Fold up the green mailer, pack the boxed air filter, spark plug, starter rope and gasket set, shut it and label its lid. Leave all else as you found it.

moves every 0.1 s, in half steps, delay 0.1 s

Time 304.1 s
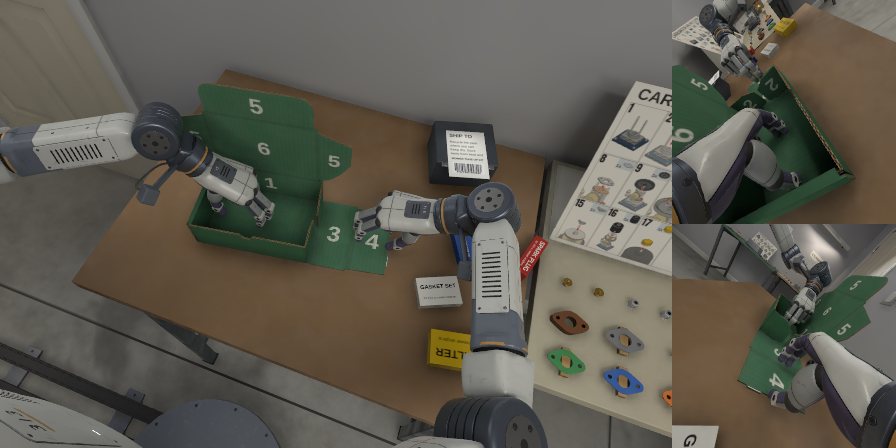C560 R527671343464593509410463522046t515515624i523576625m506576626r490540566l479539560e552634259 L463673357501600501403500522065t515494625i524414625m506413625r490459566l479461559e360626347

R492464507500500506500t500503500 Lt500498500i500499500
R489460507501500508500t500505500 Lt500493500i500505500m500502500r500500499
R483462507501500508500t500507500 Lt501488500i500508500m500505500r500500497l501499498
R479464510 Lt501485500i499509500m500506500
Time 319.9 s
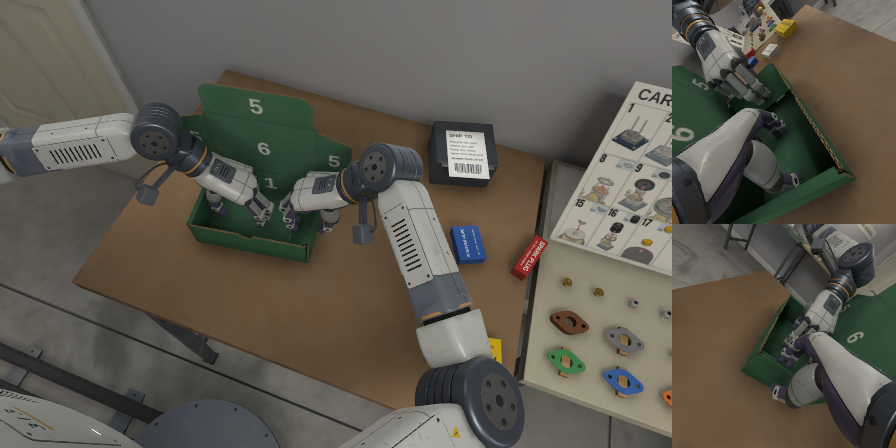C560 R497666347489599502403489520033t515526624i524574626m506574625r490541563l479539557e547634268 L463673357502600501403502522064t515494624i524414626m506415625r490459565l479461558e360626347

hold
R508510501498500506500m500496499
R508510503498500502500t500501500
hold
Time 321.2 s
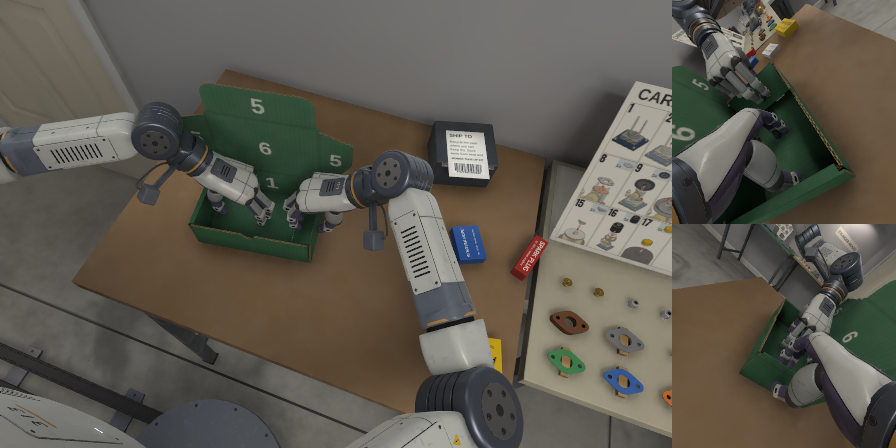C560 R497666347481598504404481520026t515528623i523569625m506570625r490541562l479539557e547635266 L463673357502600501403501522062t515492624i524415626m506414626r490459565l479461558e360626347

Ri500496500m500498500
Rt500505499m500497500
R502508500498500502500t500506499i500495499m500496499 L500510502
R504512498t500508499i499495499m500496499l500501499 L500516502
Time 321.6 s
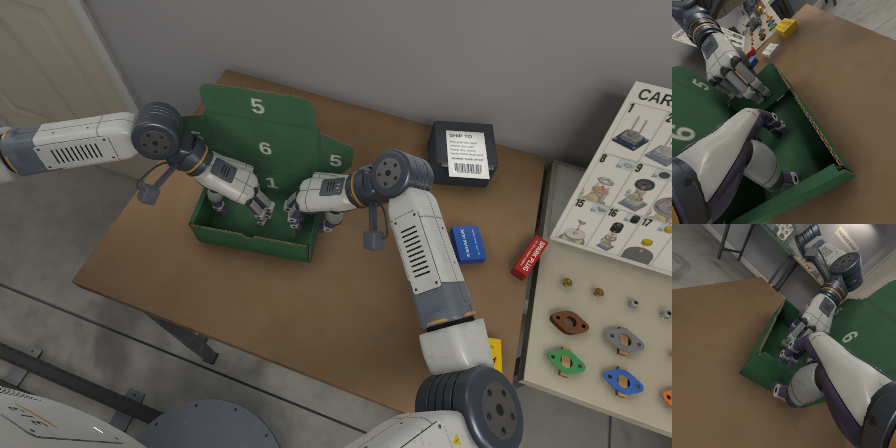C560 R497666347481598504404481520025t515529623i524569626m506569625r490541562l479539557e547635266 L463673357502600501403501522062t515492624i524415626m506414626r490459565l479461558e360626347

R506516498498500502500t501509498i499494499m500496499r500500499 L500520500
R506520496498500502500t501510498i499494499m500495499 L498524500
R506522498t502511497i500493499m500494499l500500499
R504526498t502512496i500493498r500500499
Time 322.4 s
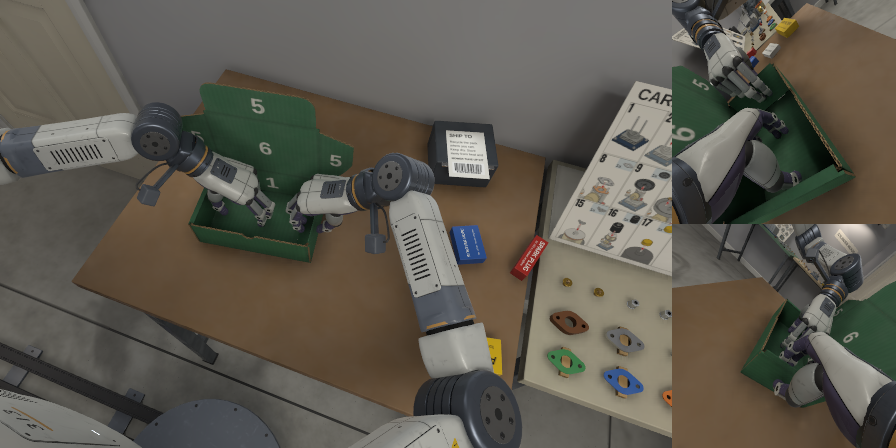C560 R497666347481598506404480519018t515531623i523564625m506564624r490543560l478540555e547636266 L463673357502600501402502522063t515492624i524415626m506415625r490459565l479461558e361626347

Rt502516496m500493498r500498500l501501499
Rt502517494i499491497m500493497
Rt502519494i499491497m500493497
hold
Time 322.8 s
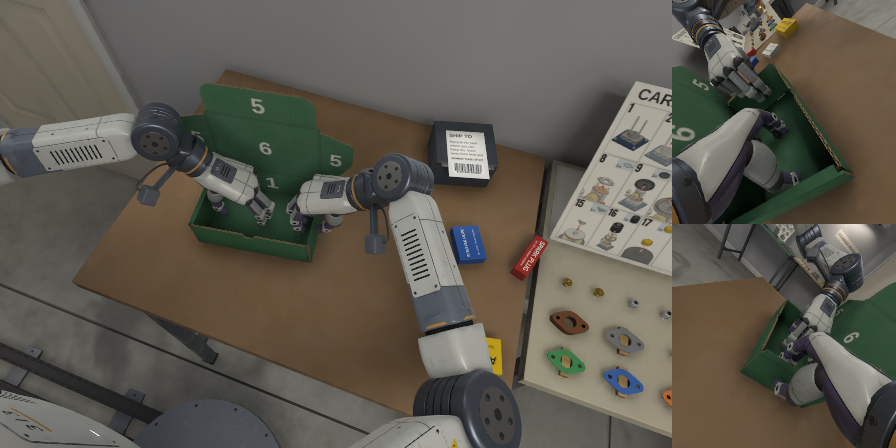C560 R497667347481598506404480519016t515532623i524563625m506563624r490544559l479541554e547636266 L463673357502600502402502522063t515492624i523415626m506414625r490459565l479461558e361626347

Rt503520494i498490497m499492497r500499500l500500499
R504536498492502501500t503521492m499491496
R504536498492502497500t503522492i498489496r500499499l500500499
R502538500491502493500t503523492i498488496
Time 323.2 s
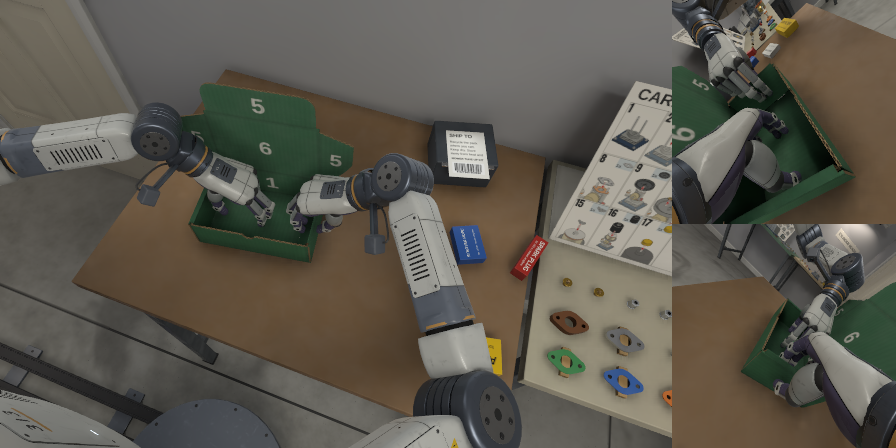C560 R497667347482598506404481519015t515532623i523563625m506563624r489545559l478541553e547636266 L463673357502600502402502522063t515492624i523415626m506415625r490459565l479461558e361626347

R502538500491502491500t503524491m500490496l500500499
R502540500491502491500
R502540500491502491500t504526490i499488496m499490496r500499499l500501499
R502540500491502491500
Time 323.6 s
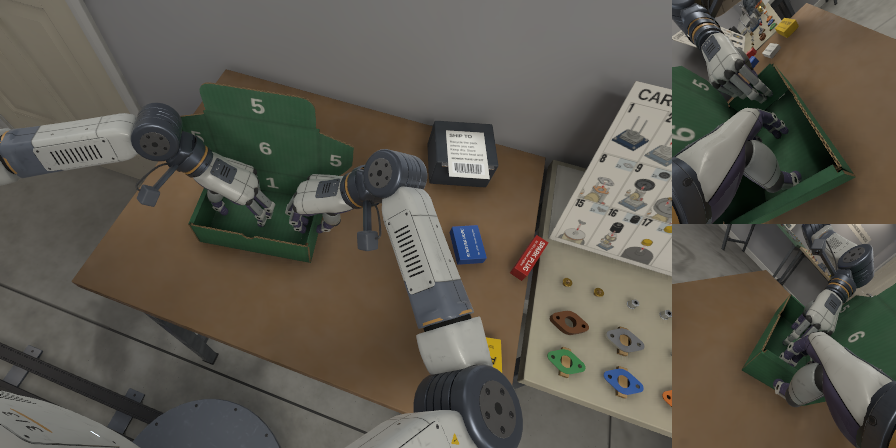C560 R497667347490599504403489520013t515533623i523561624m506561623r489545558l478541552e547634268 L463673357502600502402502522063t515492624i523415626m506415625r490459565l479461558e361626347

R502542500491502491500
R502540500491502493500
R502540498
Ri498490496m500492496r500499499
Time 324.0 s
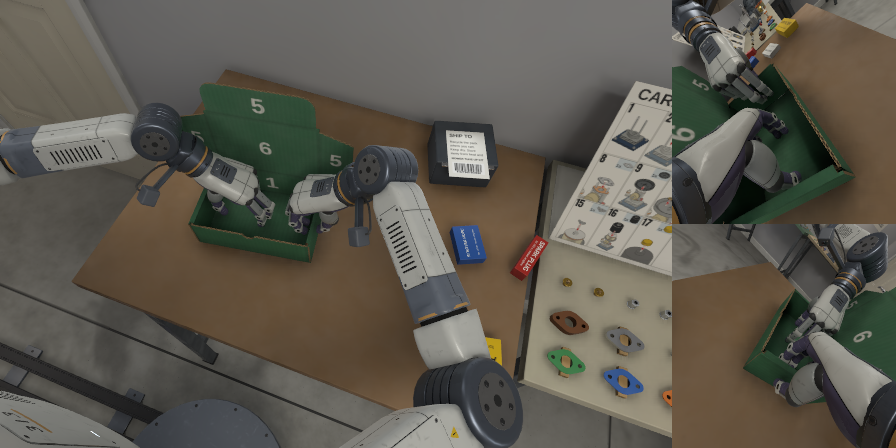C560 R497668347497600502402497520011t515533622i523559624m505559623r489544557l478542551e547633269 L463673357502600502402502522063t514492624i523415626m506415625r490459565l479461558e361626347

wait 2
R504542498t503523491i499492497m500495497
R504544498t503518494i499495499m500497499
R502546498t502514496i500497499m500499500
R504548498t502512497i500498500m500500501
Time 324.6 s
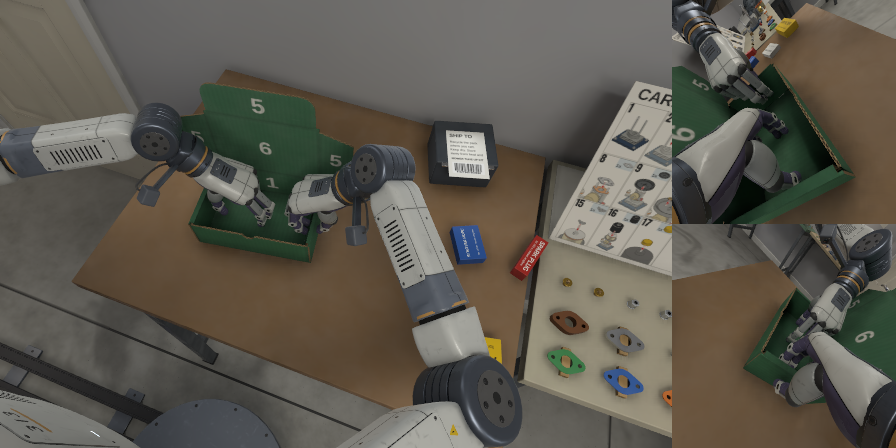C560 R497668347498600502402497520011t515533623i523558624m506558622r489544556l478542551e547633269 L463673357502600502402502522063t514492624i523415626m506414625r490459565l479461558e361626347

R504548498t501510498i500499500m500501501
Rt501510497i500501500m500502500
Rt501510497m500502500
Rt501509498
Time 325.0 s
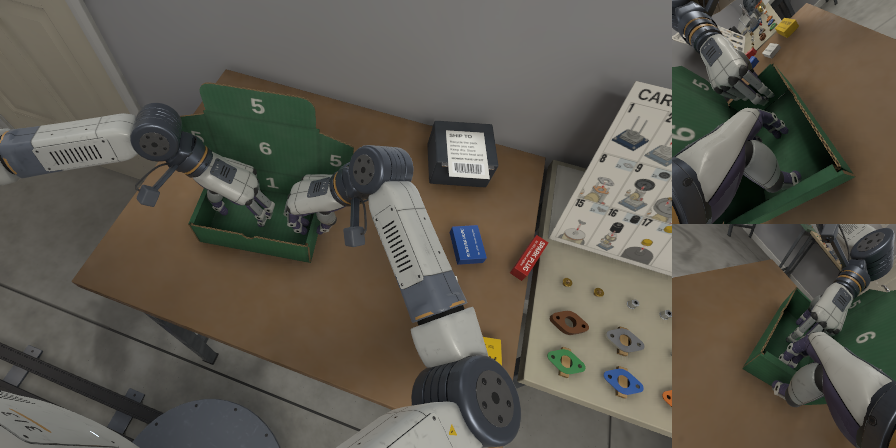C560 R496668347498600503402497520014t515530624i523559624m506560623r489543554l478542551e547634269 L463673357502600502402502522063t514492624i523415626m506414626r490459565l479461558e361626347

hold
Rm500501501
R508544495t501509498i500500501
hold
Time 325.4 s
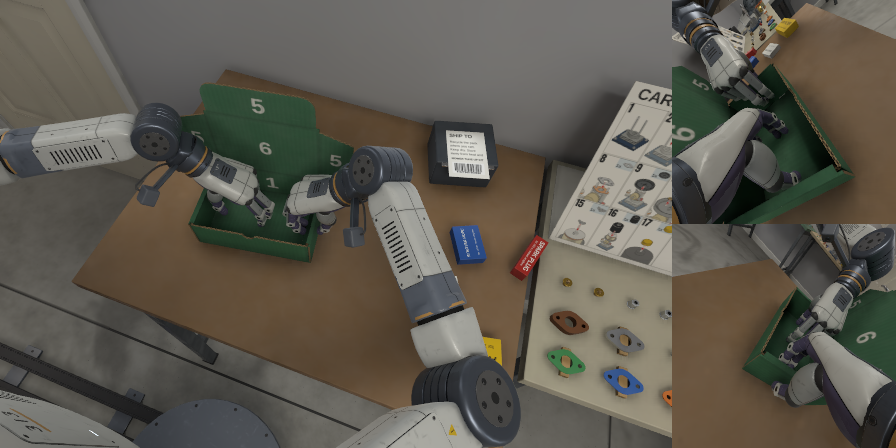C560 R496668347498600503402497520017t515529624i523560624m506561623r489543554l478542551e547634269 L463673357502600502402502522063t514492624i523415626m506414625r490459565l479461558e361626347

hold
Ri500499499
hold
Rt501509498
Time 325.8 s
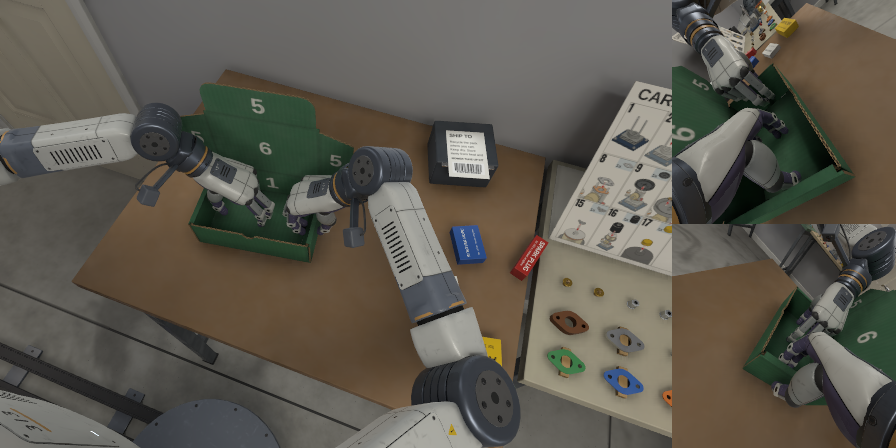C560 R496669347498600503402498520018t515528624i523561625m506562624r489543554l478542551e547634269 L463673357502600502402502522063t514492624i523415626m506414625r490459565l479461558e361626347

hold
hold
hold
hold
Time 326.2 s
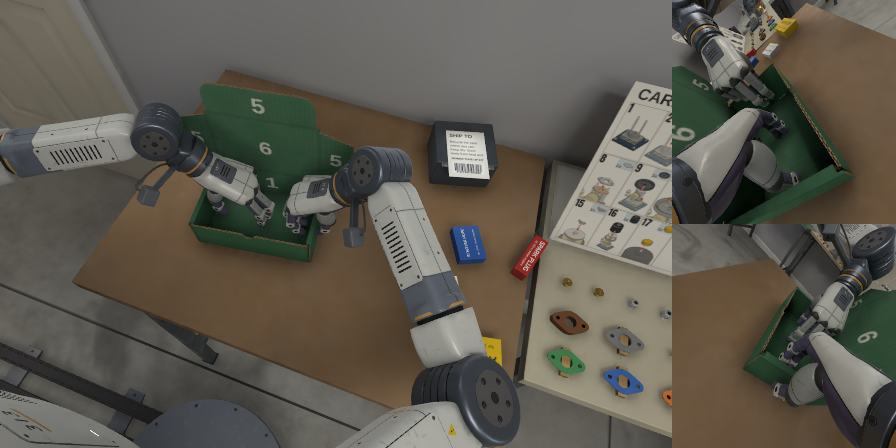C560 R496669347498600503402498520018t515528624i523561624m506562624r489543554l478542551e547634269 L463673357502600502402502522063t514492624i523415626m506414625r490459565l479461558e361626347

R510536495t501512497i499498499m500499499r500500503
R510530495t502522493i499493498m500494497r500499504l501499501
R510524495t503531488i498488496m500490495r500499503
R508522495r500500502l501500500
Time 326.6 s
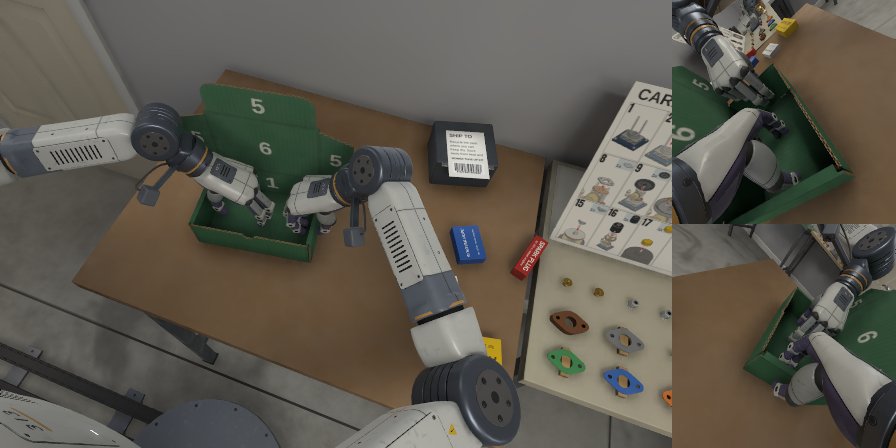C560 R496669347498600503402498520015t515529624i523559624m506559623r490543554l478541552e547634269 L463673357502600502402502522063t515492624i523415626m506414625r490459565l479461558e361626347

R508522497494502504500t504532487i499490496m500492497
R508522497
Ri499494498l500500499
hold
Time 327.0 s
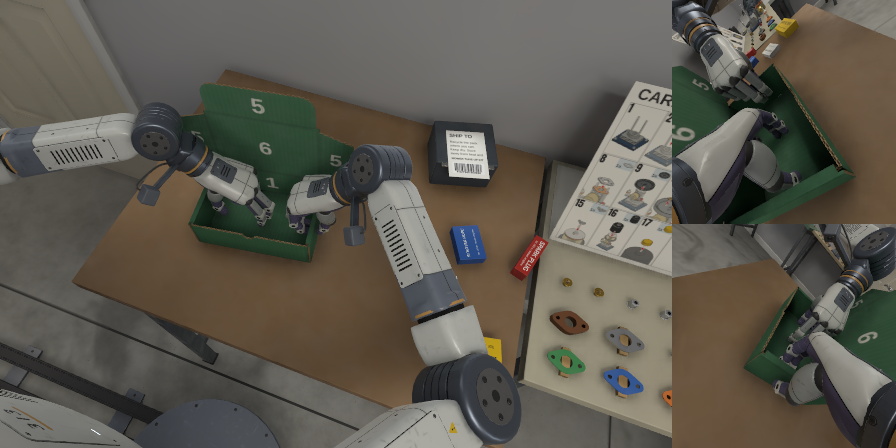C560 R497668347499600502402499519006t515531624i522552621m506552620r490544555l478542552e547633269 L463673357502600501402502522063t515492624i523415626m507414625r490459565l479461558e361626347

hold
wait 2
R506530498t503525491i500499500m500501501
R506536498t502520493i501501501m500503502
R506542498t502517494i501502501m500504502
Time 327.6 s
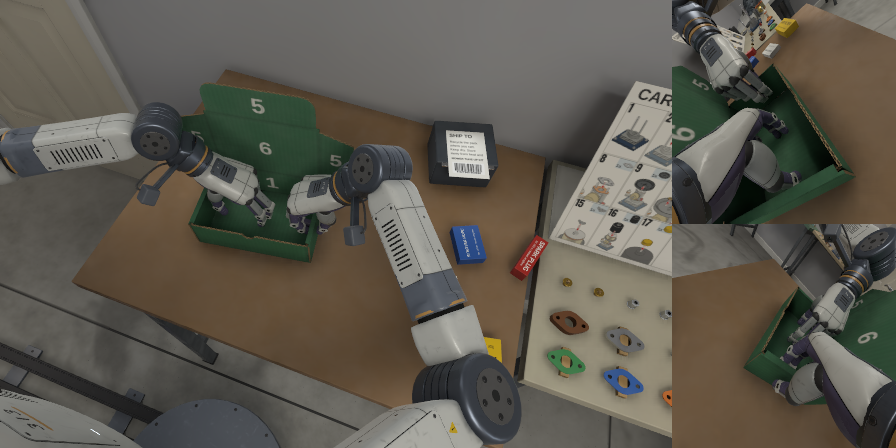C560 R497668347499600503402499519006t515531624i522552622m506553621r489544555l478542551e547633269 L463673357502600501402502522063t515492624i523415626m507414625r490459565l479461558e361626347

R506546498t502515496i501503501m500504502
R508546497t501514496m500503501
R508546495t501513497i500501500m500502501
Rt501512497i500501500m500502501
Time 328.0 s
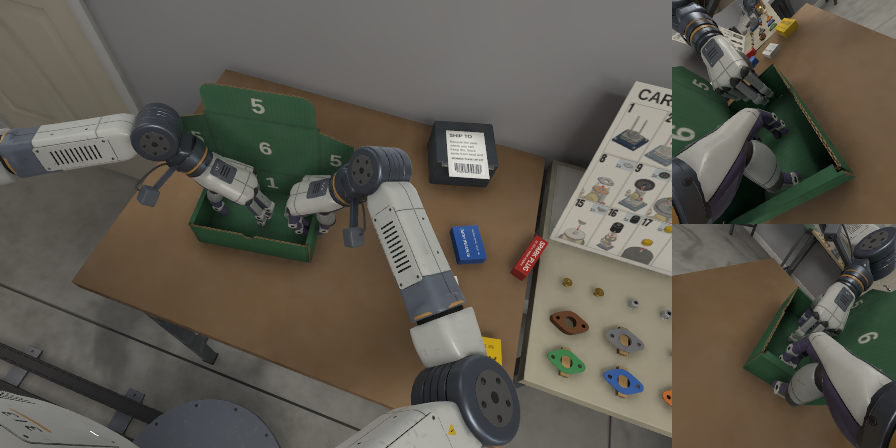C560 R496669347499600503402498519012t515529624i523556624m506557623r490543554l478542550e547634269 L463673357502600502402502522063t514492624i523415626m506414626r490459565l479461558e361626347

hold
Rt501512497
hold
Rt501511497
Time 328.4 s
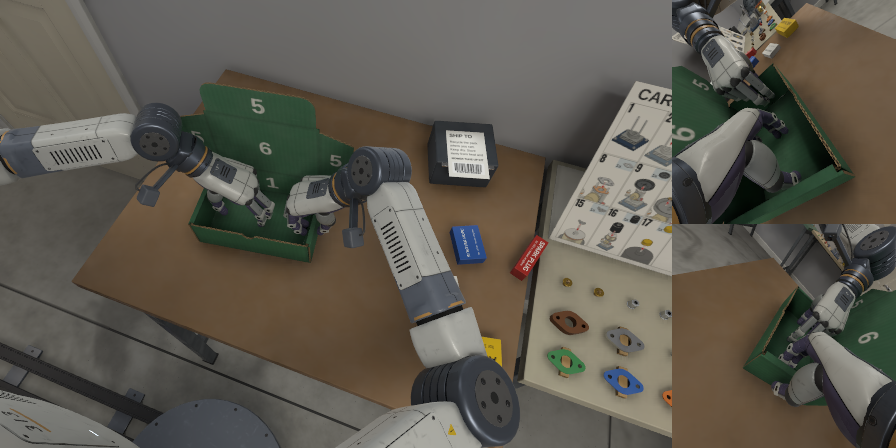C560 R496669347499600503402498519015t515529624i523558624m506559624r489543554l478542550e547634269 L463673357502600502402502522063t514492624i523415626m506414626r490459565l479461558e361626347

hold
hold
R510538495t501516496i499497499m500498499l501500501
R510530495t502520494i499495498m500497498
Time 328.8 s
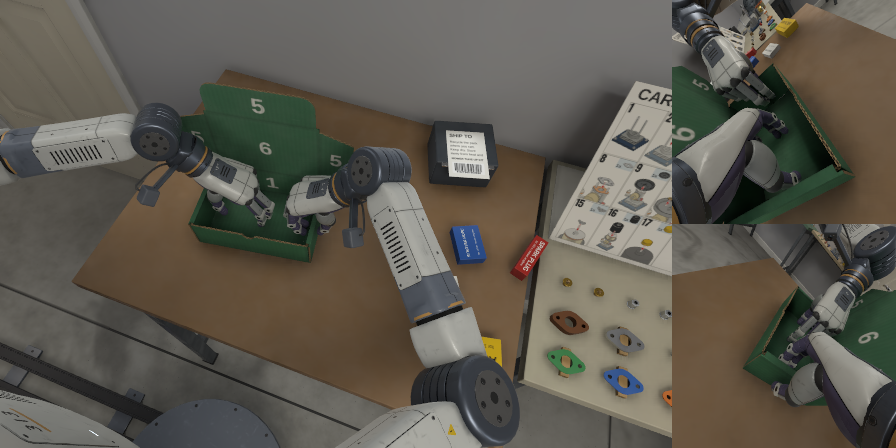C560 R496669347499600503402498519015t515528624i523558624m506559624r489543554l478542550e547634269 L463673357502600502402502522063t514492624i523415626m506414625r490459565l479461558e361626347

R510524495
R510520497
R508520497
hold
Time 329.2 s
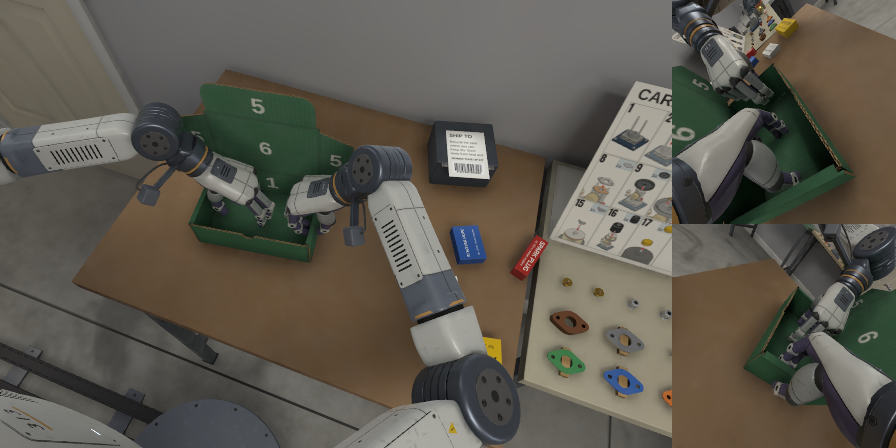C560 R497669347499600502402498519012t515530624i523557623m506557622r490544555l478542551e547634269 L463673357502600501402502522063t515492624i523415626m507414625r490459565l479461558e361626347

hold
R508522497t502519494
R508528497
R508534497
R508542497
R508546497
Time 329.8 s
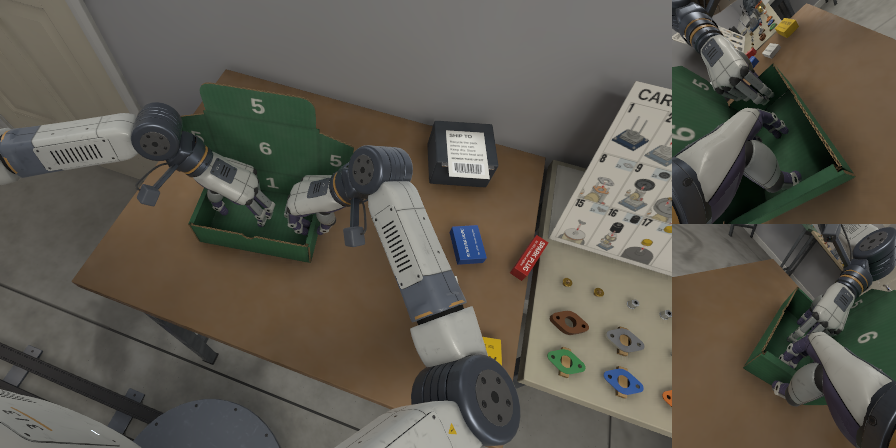C560 R497669347499600503402498519012t515530624i523557623m506557622r490544554l478542551e547634269 L463673357502600502402502522063t515492624i523415626m506414625r490459565l479461558e361626347

R508548495
hold
hold
hold
hold
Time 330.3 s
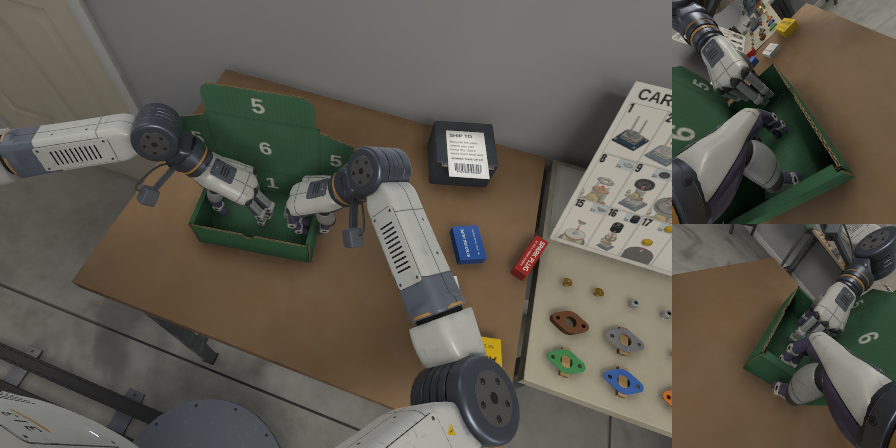C560 R496669347499600504402499519012t515529624i523556623m506557622r489543554l478542551e547634269 L463673357502600502402502522063t514492624i523414626m506414626r490459565l479461558e361626347

R510532495t503528490i499494498m499495498
R510522495t503532487i499492497m499493497
R508520497t504533486i498490497m499492497
R508520497t504533486
hold
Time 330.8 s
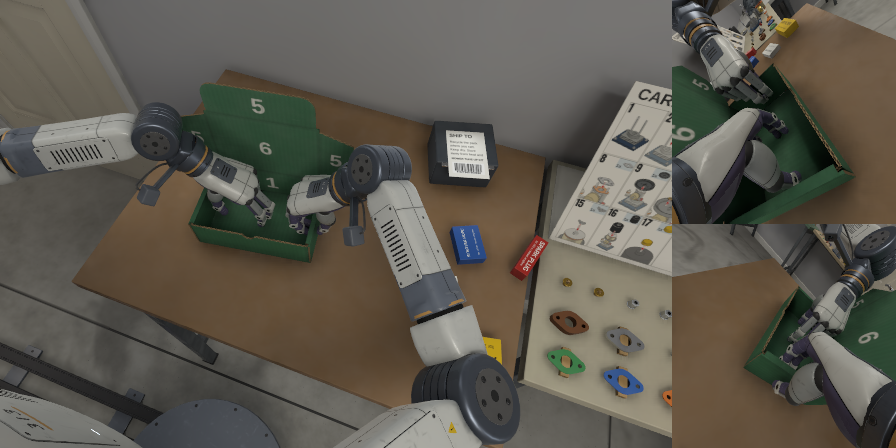C560 R497669347500600502402499519006t515531624i522552622m505552621r489544555l478542551e547634270 L463673357502600501402502522063t515492624i523415626m507414625r490459565l479461558e361626347

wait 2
R506524498
R506528498
R506536498
R506542498
R508548497
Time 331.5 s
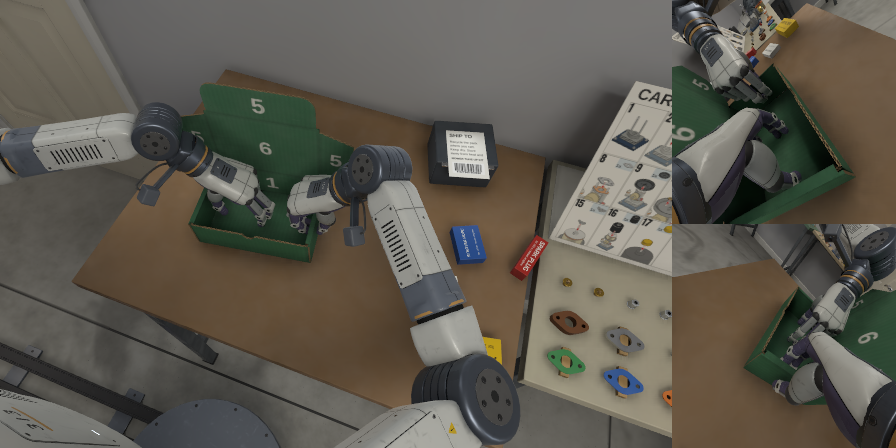C560 R497669347499600503402499519004t515531624i521550622m505551620r489544555l478542551e547634269 L463673357502600502402502522063t515492624i523415626m506414625r490459565l479461558e361626347

R508548497
hold
hold
hold
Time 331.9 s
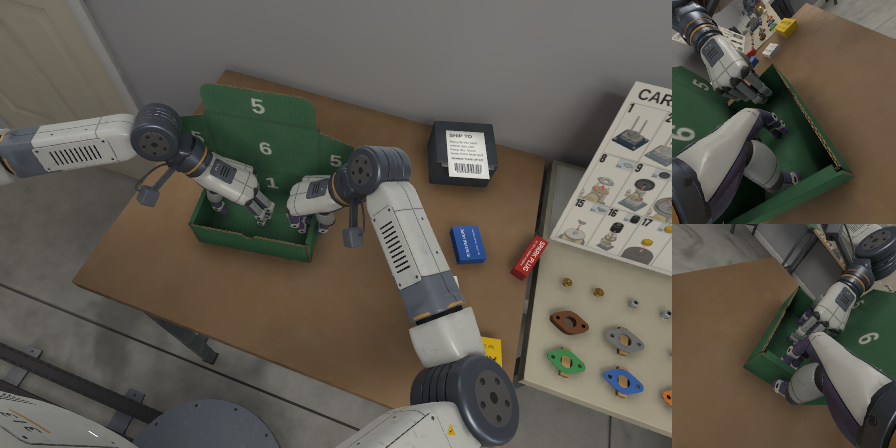C560 R497669347500600504402499519004t515531624i521550622m505550620r489544555l478542551e546634269 L463673357502600502402502522063t514492624i523414626m506414626r490459565l479461558e361626347

hold
Rt503527489i500498499m501501500
Rt502523492i501500500m501502501
Rt502520494i501502501m501503502
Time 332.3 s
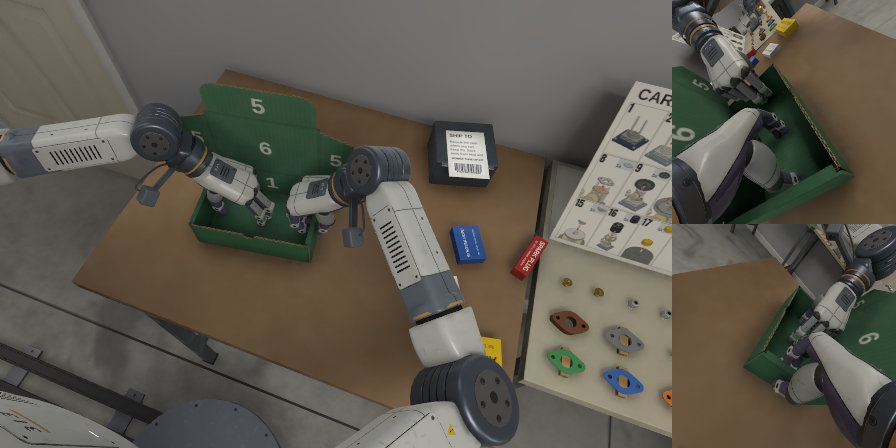C560 R497669347500600504402500519005t515531624i521550622m506551620r489544555l478542551e547634270 L463673357502600502402502522063t514492624i523414626m506414626r490459565l479461558e361626347

Rt501518495i501503501m500504502
Rt501516495
Rt501516495i500502500m500503501
Rt501515496
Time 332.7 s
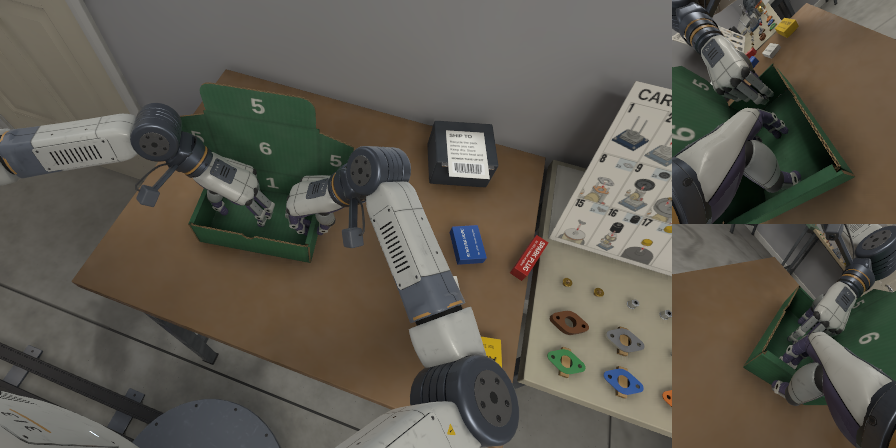C560 R497669347500600504402499519009t515530625i523553623m506555622r489544555l478541551e546634269 L463673357502600502402502522063t514492624i523414626m506414626r490459565l479461558e361626347

Rt501514496i500502500
Ri500501501
Ri500501501
Rt501514497m500501501
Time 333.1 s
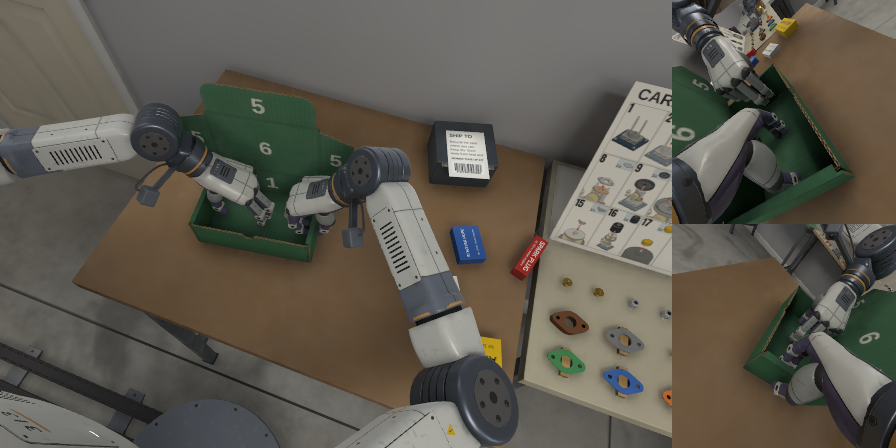C560 R496669347500600503402499519011t515529624i523555623m506556623r490544555l478541551e546634269 L463673357502600502402502522063t514492624i523414626m506414626r490459565l479461558e361626347

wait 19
R510536495
R510526495t501512497i501501500m500501500
R510518497t501510497i501502500m500502500e504500494
R510510497t501509498
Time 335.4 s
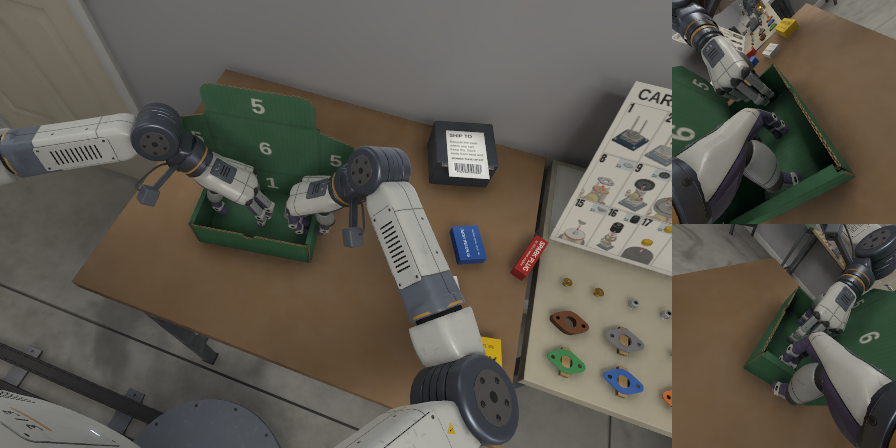C560 R496669347499600502402499519013t515529625i523556624m506558624r489544555l478542551e547634269 L463673357502600501402502522063t515492624i524415626m507415625r490459565l479461558e361626347

R508502497i500502501r500499502l501500501
R508496497t501508499m500501501r500498502
R506496500r500498502l501499501
Rt501505499r500498502l501499501
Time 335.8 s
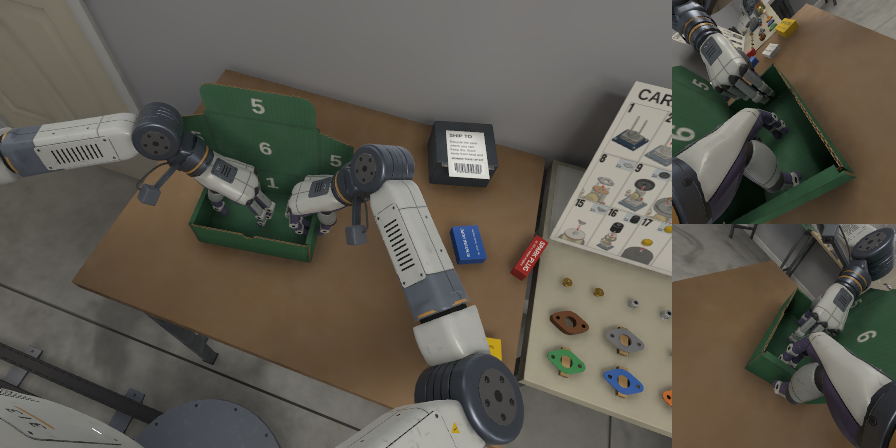C560 R497668346498600501402498520012t515532624i523558625m506560624r490543557l478541552e547633269 L464673357502600501403502522063t515493624i524415626m507415625r490459565l479461558e361626347

Rt501505499i500499500m500499500l500499501
Rr500499502l500500501
Ri500499500
Rm500499500l501500501
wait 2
